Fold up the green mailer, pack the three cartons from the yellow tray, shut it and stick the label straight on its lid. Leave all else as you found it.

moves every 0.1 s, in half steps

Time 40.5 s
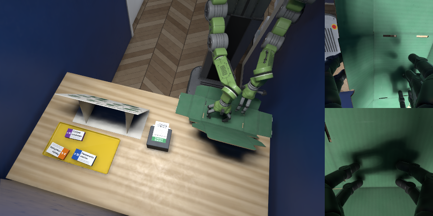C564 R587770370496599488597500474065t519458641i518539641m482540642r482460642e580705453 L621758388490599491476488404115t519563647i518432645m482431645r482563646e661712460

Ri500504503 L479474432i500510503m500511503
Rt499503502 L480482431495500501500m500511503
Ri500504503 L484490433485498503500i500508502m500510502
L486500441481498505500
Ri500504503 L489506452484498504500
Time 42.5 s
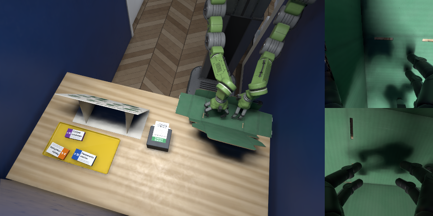C564 R581764374504599490600496497069t518461643i518546644m482540642r482460642e576706457 L619769383495600503475502403110t519561646i518435646m482436646r482563646e656710449

R422450531505426487500i500494498 Lt500504501i500504502
R417446528502426492500 Li500504502m500501501
R413444526499426495500 Lt499504500
R410440524493426496500 Li500504501
R412442521490430497500 Lt499505500
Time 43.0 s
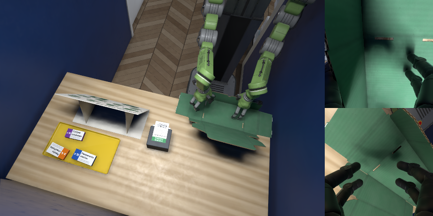C564 R560750382516599495581490558065t519460642i518541642m482540642r482460642e566703458 L619769383495600503475502403108t519561647i518437647m482437647r482563646e657710449

R442462513494454499500 Lm500501500
R477486503499482502500
Lt499506499
Li500501500
hold
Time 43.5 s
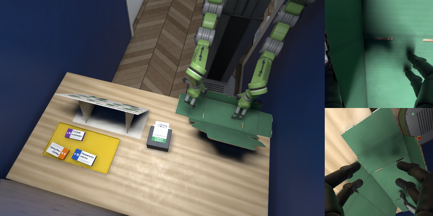C564 R553745384517598495567492574065t519460642i518541642m482540642r482460642e562702458 L619769383495600503475501403107t518562647i518438647m482438647r482563646e657711450

hold
R500504493 Lt500507500
R501504491 Li500499500
hold
Lm500500499
Lt499508499m500499499
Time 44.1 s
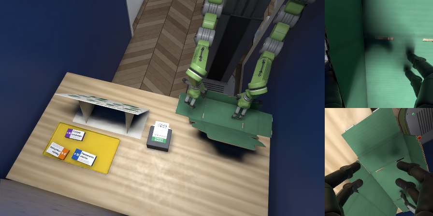C564 R553745383517599495567492574065t519460642i518541642m482540642r482460642e562701457 L619769383495600502475501403108t519562647i518437647m482438646r482563646e657711450

hold
R496504484 Lt499508498m500499500
R483510449
R471514418 Lt499508498
R466514407 Li500501500
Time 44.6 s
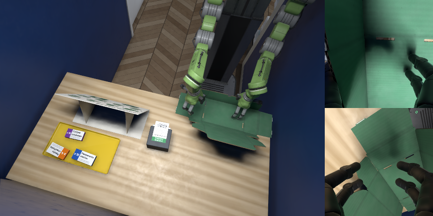C564 R549747373517598496567491574065t519460642i518541642m482540642r482460642e560698449 L619770383495600502475501403113t518566645i518437647m482436646r482563646e657711450

R468518415500502500500
R478528434 Lt499504500
R490540462
R502550492 Lt500504501m500501501
R513556514 Lt500503501
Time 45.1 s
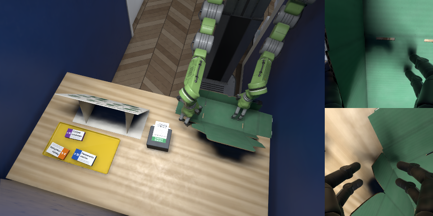C564 R546756362517598497567491573065t519460642i518541642m482540642r482460642e556691437 L619770383495600502475501403112t518565646i518437646m482437647r482563646e657711450

R517556526
R518554529 Lt500502500
R517552531 Lm500501500
R520540533500506500500
R529510533502518497500e517538542 Lt499501500
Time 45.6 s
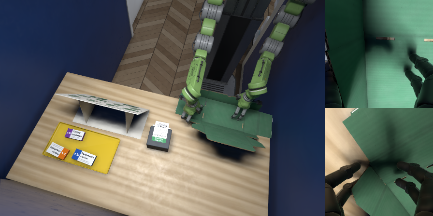C564 R551767371517598495570491571065t519460642i518541642m482540642r482460642e560702446 L619770383495600502475501403112t519565646i518437646m482437647r482563646e657711450

R539484536504530493500
R544472535508542493500 Lt499500501
R548472528511550493500
R555476513513556494500
R557482501513558494500 Lt500499501
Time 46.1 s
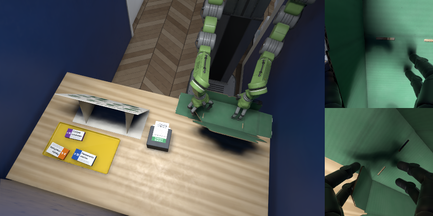C564 R563760378520598494592483535065t519460642i518541642m482540642r482458642e565706456 L619770383495600502475501403112t518565646i518437646m482438647r482563646e657711450

R560484493514560496500r500503499
R558488487512560495500 Lt500498501
R559494481507554495500
R558500476502548497500 Lm500499500
R558506471496540500500r500503500 Lt499498501i500501501
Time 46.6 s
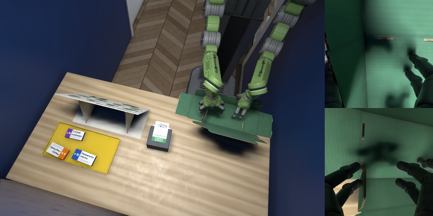C564 R578758373519598490597480487065t519459642i518541642m482540642r482459642e571705455 L619770383495600502475501403111t519564646i518437646m482437647r482563646e657711450

R554514467491532499500
R544524463490518497500 Lt499497501
R532530461492506498500
R525532457492500498500
R519528463
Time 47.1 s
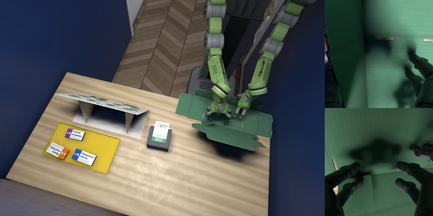C564 R588765364519596482595477477065t519460642i518541642m482540642r482460642e575705452 L619770383495600502475501403111t518564646i518437647m482437647r482563646e657711450

R512516479495500497500 Lt500496502i500502500m500501499
R504506493
hold
R497498505500498500500 Lm500499500
R494488522r500500501 Lt500495502
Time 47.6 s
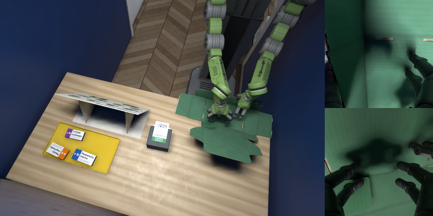C564 R588765363520596480595476478065t519460642i518541642m482540642r482462642e575705452 L619769383495600502475501403110t518564647i518438647m482437646r482563646e657711450

R491478539r500499501
R492474546 Li500500499
R491468543t500503496i500496494m500495494r500503494 Li500500499
R488452532t500508491i500490488m500490489r500509488 Lt499495501i500499500
R484434523t500511493i500497500m500497500r500502500e492494514
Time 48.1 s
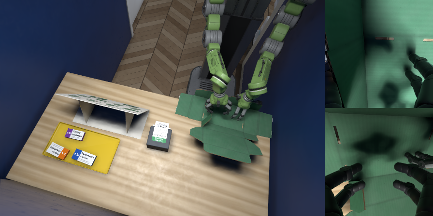C564 R586755374520596480595476478051t519466635i518533634m482533634r482467634e574708462 L619770383495600502475501403111t519564647i518437646m482437646r482563646e657711450

R483422518t500510498i500488499m500488499r500512499e494488503
R471434530505500503500t500516496i500475493m500475493r500524493
R446468561511502513500t500493502i500500494m500501494r500499494 Li500501501m500501501
R426502591516502521500t500492498i500508496m500508496r500492496 Lt500495502
R418514602518502524500t500492497i500511499m500511499r500490499 Lt500495502i500502501
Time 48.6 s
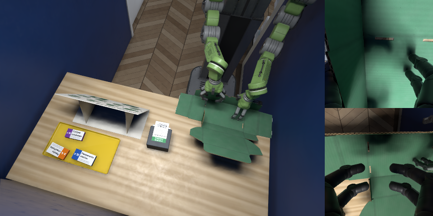C564 R573746389510598485596486476044t519468633i518528632m482528631r482472631e572707469 L619770383495600502475501403112t518564646i518436647m482437647r482563646e657711450

R422514607519504527500t500501496i500503499m500503499
R434512614515504530500t500503498 Lt499494502
R446514614511504529500t500503501i500491497m500491497r500508497
R455524606508502530500t500497502i500500499m500499500r500499500 Lt499494502
R465546584506502526500t499500500m500502501r500498501 Lt499493502
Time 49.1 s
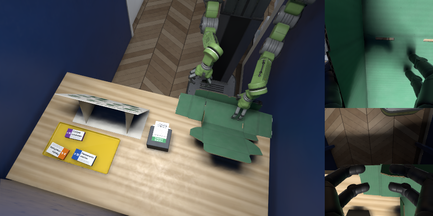C564 R557750417486599494595512473041t519469632i518526629m482525630r482474630e573711491 L619769383495600502475501403111t518564647i518437647m482437647r482563646e657711450

R478576550502502517500t500501499i500504501r500496501
R484590516498502511500t500502499
R482580492496500507500m500501500
R478558474494500503500 Lt500492502
R479532456495498497500 Li500501500
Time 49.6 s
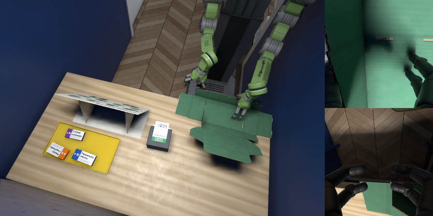C564 R552768418479597491594517471042t518471631i518528630m482529631r482471631e574718500 L619769383495600502475501403111t518564647i518437647m482437647r482563646e657711450

R484512440496498491500 Lm500500499
R492504430497498485500
R499502430499498481500 Lt499491502m500499500
R507498428500498477500 Lm500499500
R515496430502498473500e480490426 Li500499499e496496486
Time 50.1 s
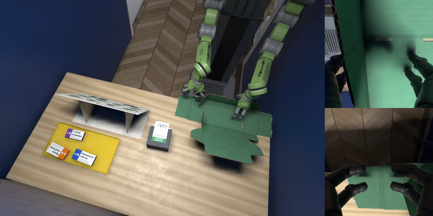C564 R552769401496599490596502474042t518471631i518528630m482528631r482471631e571716484 L619770382495600502475500403110t518564647i518438647m482437646r482563646e657711450

R522496434503498471500
R532500445503498467500 Li500499500
R547502458502498460500
R563504472501498459500
R570504487498500467500
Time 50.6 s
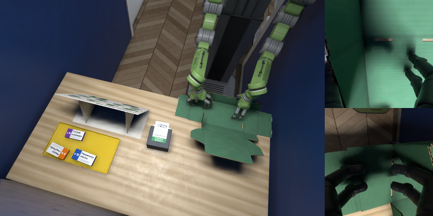C564 R564769390527596492593472475041t518471631i518528630m482529631r482471631e566713469 L619770382495600502475500403111t518563647i518436646m482437646r482563646e657711450

R570504503498500480500i500502501 Li500501500
R564502521498500492500 Lt500491501
R550502529 Li500502500
R527502521 Lt500490502
hold
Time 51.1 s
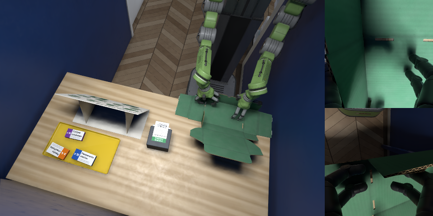C564 R576769394533594491591466475041t518471631i518528631m482529631r482471631e570714475 L619770383495600502475500403111t518564646i518437646m482437646r482563646e657711450

Ri500502500 Li500501501
hold
Lt500489503
Li500502501m500501500
Ri500503501
Li500503501
R496498495
R480490484501500505500i500504500
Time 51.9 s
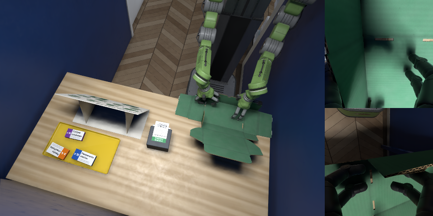C564 R576769394533594491591465475042t518471631i518529631m482529631r482471631e569714475 L619770383494600502475500403111t518564646i518437647m482437646r482563646e657711450

R475470476501500510500t500496501i500508502m500504502r500496502
R491440479503500515500t500493506i500514509m500510509r500490509
R516416488504500516500t500488513i500516515m500511514r500489514 Lt500489502
R528404495505500519500t500486513i500520513m500515512r500485512
R524418495504488516500t500485508i500523507m500517507r500483507
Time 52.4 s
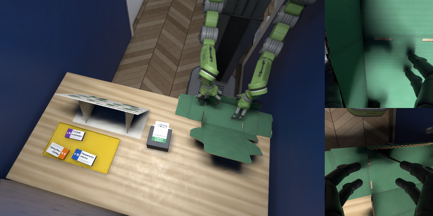C564 R576753390521597493594478474076t519458643i518550645m482543644r482457644e571708469 L619769382495600502475500403109t518563647i518438647m482437646r482563646e657711450

R508452493500460512500t500484503i500515502m500518503r500482503 Lt500489503i500501500
R496484495498436508500t500485500i500506499m500514500r500486500
R493498496495426504500t500489500r500492500
R498502496495422504500i500499500
R504502498494422503500i500499500m500502500
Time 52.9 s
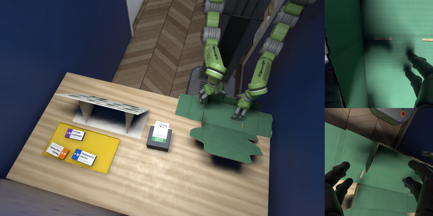C564 R576747389516599500595485526110t519437647i518564647m482562646r482437647e571705463 L619769382495600502475500403108t519563647i518438647m482437646r482563646e657711450

R510502499494422503500 Li500500499
R514502504494422503500
R519500507494422503500e511498497 Lt500490501i500499499
R525500512495422504500e513492505 Li500499500e496502484
R526502515495426504500e513492510
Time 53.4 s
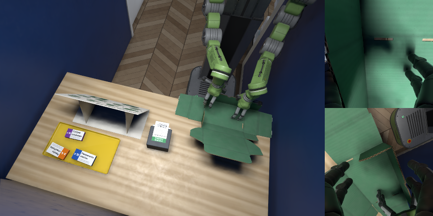C564 R580747391511599504555490583110t519437647i518563647m482563646r482437647e574704462 L619770382495600502475500403109t519563647i518437646m482437646r482563646e657711450

R524510514496440502500e511502513
R519516511497458501500e507508511 Li500500501
R511524504497478501500
R505530499 Li500501501
R505532496500500500500 Lt499490503
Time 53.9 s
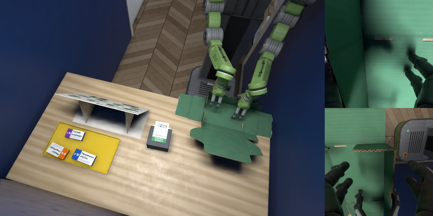C564 R584752393508600505525493597110t519437647i518563647m482563646r482437647e576707465 L619770382495600502474500403111t519563646i518436646m482437646r482563646e657711450

R504534498
R504534498
R504532498 Li500502500
R505532496 Lt500489502
R505534496
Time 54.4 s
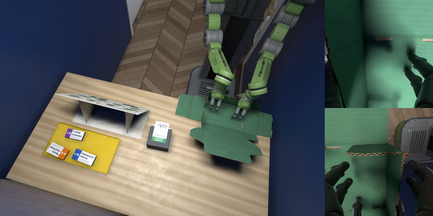C564 R585761393509599505526493596110t519437647i518563647m482563646r482437647e576710465 L619769382495600502475500403110t518563647i518438647m482437646r482563646e657711450

R504534498
R504532498
R503536499
R503538499 L505514512t500491500m500505500r500495500
R500534500 L507486516t500488500m500511500r500489500
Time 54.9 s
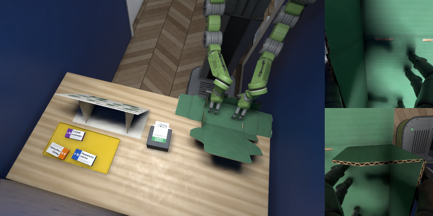C564 R585769392508600504526494596108t519438647i518563647m482563646r482437647e576712465 L619770383495600502475501403110t518564646i518438647m482439646r482562646e657711450

R500534504 L509450512t500486500m500513500r500487500
R500534507 L512408503t500492500m500513500r500487500
Rt499496500 L520398489506494501500t500496500m500512496r500487496
L538418462505482503500t500497500m500506500r500494500
Rt499496500m500499500 L555448437506468506500t500495500m500504496r500495496
